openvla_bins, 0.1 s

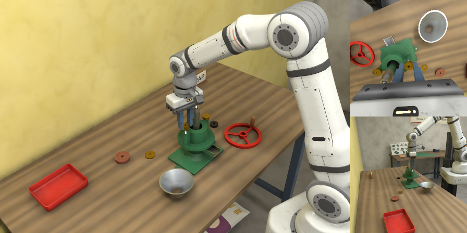R 34 23 1141, 4 80 60, -84 35 -42, 24. Base. Camera 1709, -3 -80 -60

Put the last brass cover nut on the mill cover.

128 128 128 128 128 127 0 128 128 128
